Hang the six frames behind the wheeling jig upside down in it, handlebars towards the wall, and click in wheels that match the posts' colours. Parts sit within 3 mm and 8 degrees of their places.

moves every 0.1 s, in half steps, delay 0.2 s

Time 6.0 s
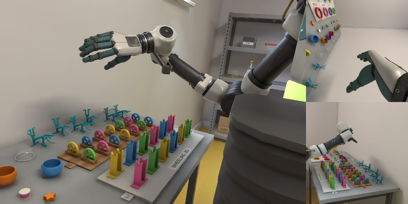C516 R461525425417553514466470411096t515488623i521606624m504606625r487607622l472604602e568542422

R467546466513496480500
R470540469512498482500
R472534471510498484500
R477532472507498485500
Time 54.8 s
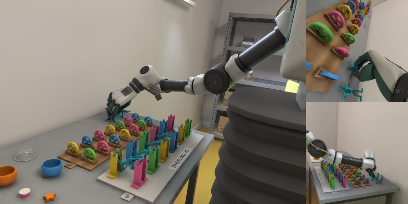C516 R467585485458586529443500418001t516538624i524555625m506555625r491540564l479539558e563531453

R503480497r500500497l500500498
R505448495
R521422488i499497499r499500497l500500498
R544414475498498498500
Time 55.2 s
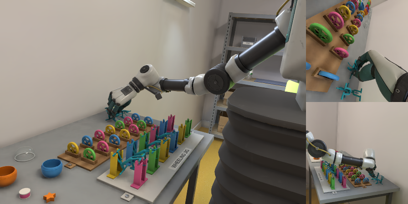C516 R467583485458586529443500418001t516538624i523554625m507555625r491540560l479539554e564531453

R568430460495496497500r500501498l500501498
R585448449491494494500
R595466441491492494500
R599472440491492494500t500510497r499501499l500501499
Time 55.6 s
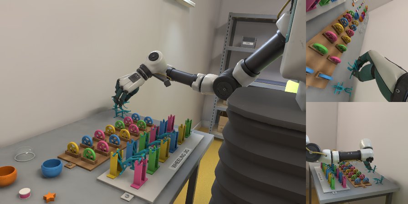C516 R476569479459587527444499417001t516538624i523554625m507555625r490540558l479540552e573535454

R599476440491492494500
R599480440491492494500
R599484440491492494500r500502499
R601488441489492493500
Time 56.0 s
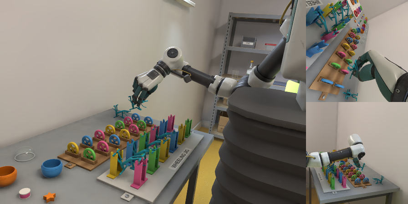C516 R495564468461590520448497415001t515538624i523554625m507555625r490541557l478541551e590540455

R599490440489492495500
R601494441491494496500
R590498446493494494500
R574500455493494494500
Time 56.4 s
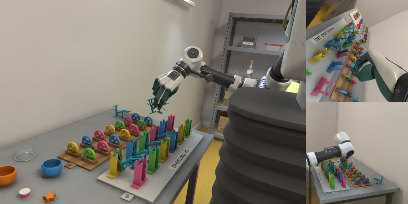C516 R515562456463592512452493412001t515538624i523554625m507555625r490543556l478541551e610539457

R548500470495496497500
R524500483
R510498492
hold
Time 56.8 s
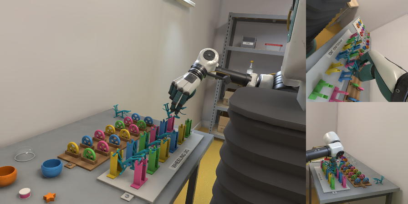C516 R528563448465593508455491411001t515538624i523554625m507555625r490543556l478541551e626533460

R500498498
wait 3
R498498500
R496498499
R496498499
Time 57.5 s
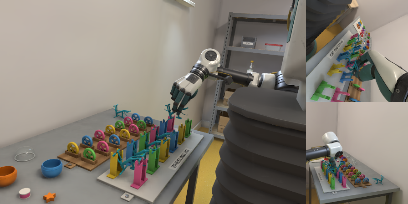C516 R529563448465593508455490411001t515538624i523554625m507555625r490543556l478541551e628532460

hold
hold
R498510498499496506500
R498522500500494510500i500497499m499494497l500501500
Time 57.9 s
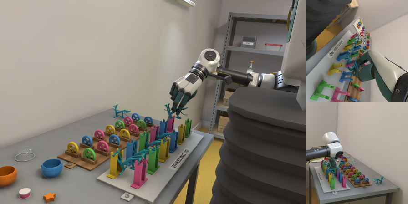C516 R528563448465593508455491411001t515538624i523554625m507555625r490543556l478541551e628532460

R500540500500496510500
R498550500500498508500
R498556500
R496552499
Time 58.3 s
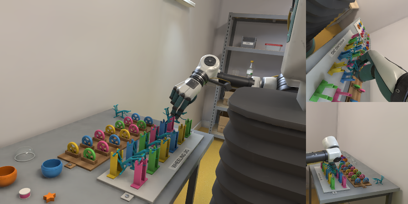C516 R528568448460591506458488410001t515538624i523554625m506555625r490543556l478542551e629534458

R496544499
R496534499t501507498i500498500m500495498
R498520500t500502499i500499500m500498499
Rt500499500i500501500m500501500
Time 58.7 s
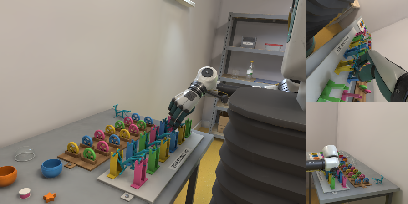C516 R527578449459591506458487410001t515538624i523554625m506555625r490543556l478542551e629539452

Rt500497500i500503500m500503500
Rt500496500i500505500m500506500
Rt500491500i500510500m500510500r500498504l501498503
Rt500494500i500510499m500508500r500499504l500499503
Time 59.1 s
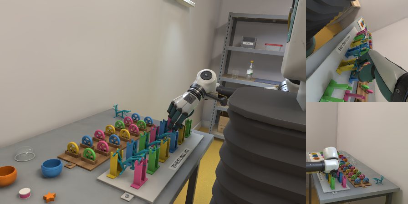C516 R527580449459591506458487410006t515535624i524557625m506557625r490543556l478542551e628540450

Ri500506500m500504500r500498507l500499504
Ri500501500l500499502
Rr500500504l501497504
Rr500500502l501498503
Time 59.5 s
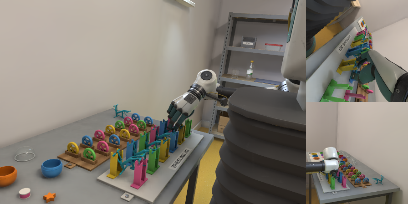C516 R527580449459591506458487410022t515529624i524566625m506565625r490541562l478541555e628540450

Rr500500502l501500504
Rl500500502
Rr500500501l500500501
R498480498
R498448500r500500501
R488424510
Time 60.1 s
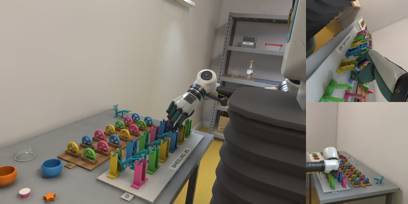C516 R527580449459591506458487410021t515528624i524565625m506565625r490541565l479539559e628540450

R467420529502504500500
R444440549506508501500
R426470565508512502500
R418496572508512502500
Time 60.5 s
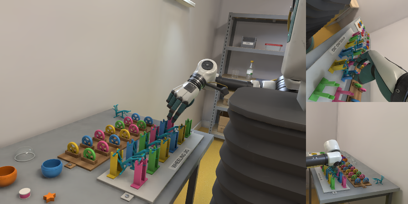C516 R525569451459591507458488410021t515528624i524565625m506565625r490540566l479539559e627536457

R416510575508512502500
R416514574510512502500
R416518574510512502500
R418520572510512502500
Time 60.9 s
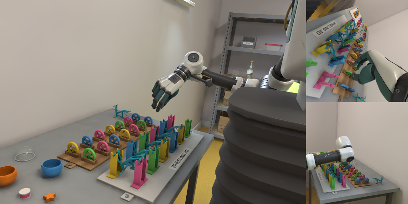C516 R510566465459590514451491413021t515528624i524565625m506565625r490540566l479539559e611539458

R420520574510514502500
R420520574510514502500
R420520574510512502500
R426518565510512502500
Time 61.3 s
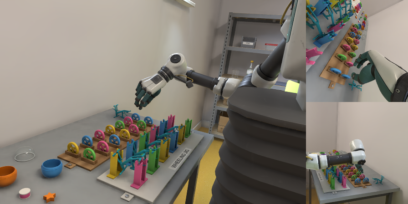C516 R494570480459589522444495417021t515528624i524565625m506565625r490540566l479539559e593539458

R440514556508510502500
R461508536506508501500
R482504518
R492500507
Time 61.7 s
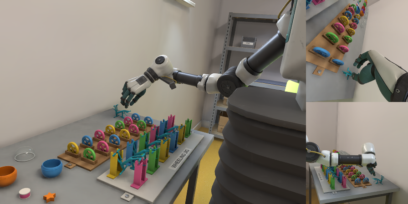C516 R480574494461587530438499421021t515528624i524565625m506565625r490540566l479539559e576533459

hold
hold
hold
hold
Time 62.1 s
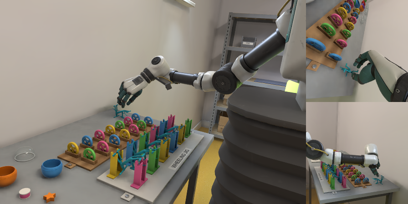C516 R477575497461586532437500423021t515528624i524565625m506565625r490540566l479539559e573531460

hold
R503494497
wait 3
R496518501502500500500
R491538504t500504500i500496500m500495500
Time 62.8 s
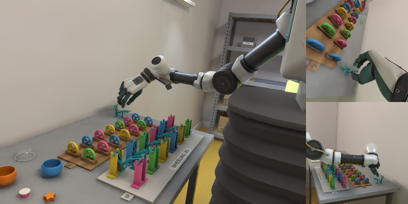C516 R477575497461586532437500423021t515528624i524565625m506565625r490540566l479539559e573531460

R487550505502498502500
R487542505t500504500i500496500m500495500
R493528503t500504500i500496500m500495500
Ri500496500m500495500
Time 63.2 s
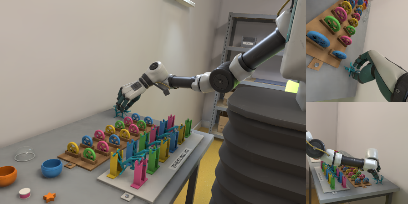C516 R475582498460586532437500422015t515531624i524562625m506561625r490540566l479539559e570530459

Rt500504500i500496500m500495500
Rt500504500i500496500m500495500
Rt500504500i500496500m500495500
Rt500499500i500495500m500500499
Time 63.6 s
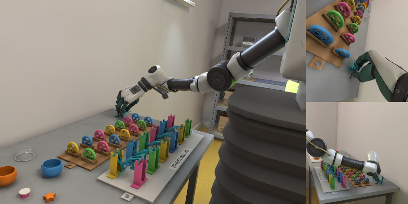C516 R474586499459586532437500422006t515535624i524557625m506555625r490540566l479539559e568529459

R501496496i500495500
Rt500505498i500499499m500497498
Rt501511497i499499499m500494499r500500498l500501499
Rt501515495i499498498m500493498r500500497l501500497
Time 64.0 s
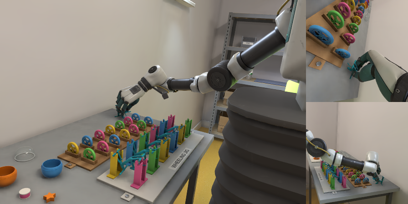C516 R474586499460586532437500422004t515534625i524553626m506555625r490540566l479539559e568529459

Rt501513496l501501497
Ri499496498r500500497
Rt500509497i499497499r500500497l501501498
R503480497t500508498i499498499l500500498
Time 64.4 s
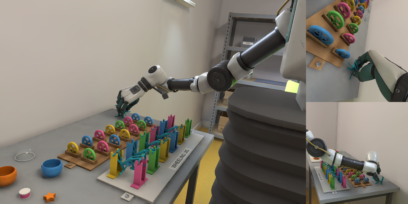C516 R474585498459586532437500422001t516537624i524553625m507554626r490540563l479539556e568529459

R507448495r500500497l500500498
R523422489500498498500l500500498
R544414477498496498500r500501497l500501498
R570428462495494497500
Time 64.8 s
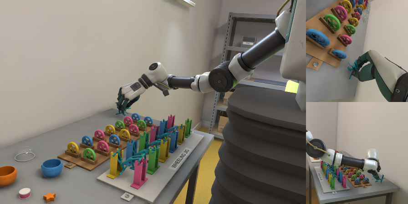C516 R475580498459586532437500422001t516537624i523553625m507553626r490540560l479540554e569530459

R586450454493492496500t500510497m499493497r500501498l500501498
R598466448491490494500t500511496i500497499m499493496r499501498
R600474446489490493500t500512496m499492496l500501499
R600476446489490495500r499501499
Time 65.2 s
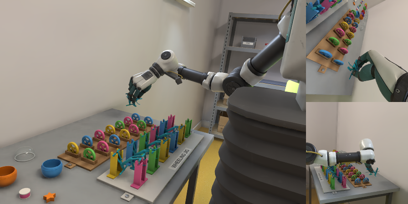C516 R489568491460587528441499419001t516537624i523553625m507553626r490541557l479541552e583534461

R600480446491490496500r500501499
R602484445491488494500
R602486445491488494500
R600492446489490493500
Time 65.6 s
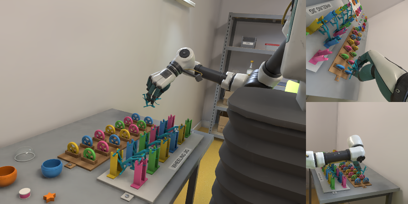C516 R508564480461590520446496416001t516537624i524553625m507553625r490542556l478542551e604535463

R600496446489490495500
R590498453491490496500
R574500461493492496500
R549500472495494497500
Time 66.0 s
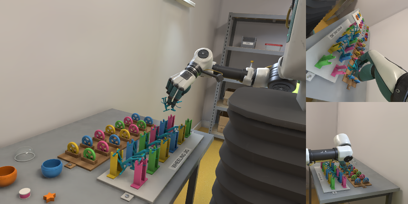C516 R528563470463592512452492413001t516537624i524553625m507553625r490543556l478542551e625527467

R526500483
R510498494
hold
hold
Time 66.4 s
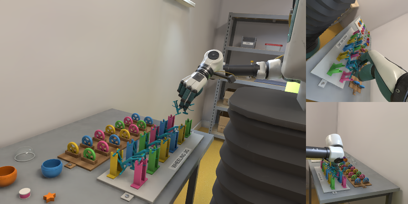C516 R537563465464593508455490411001t516537624i524553625m507553625r490543556l478542551e637515471

R498498498
Rt499511497i499498500m499491496
hold
hold
hold
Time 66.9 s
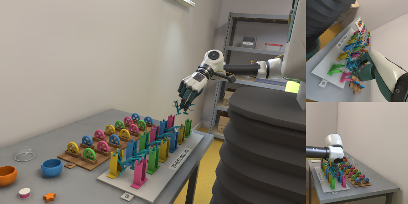C516 R537563465465593508455490411001t516537624i524554625m507553626r490543556l478542551e637514471

hold
hold
R496498499
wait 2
R498498498
